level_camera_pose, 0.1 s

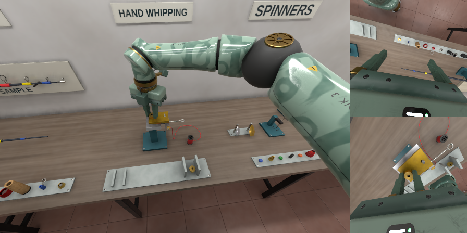R -88 347 360, 0 100 0, 92 0 -39, 22. L -465 242 134, 0 100 0, -99 0 -14, 110. Base. Head -8 45. Camera 526, 0 71 71, 100 0 0
R478587340500600500592500461022 L384561284500600500401500486110 B500500500 E500500

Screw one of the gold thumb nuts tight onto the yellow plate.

R478587340500600500560500420000 L384561283
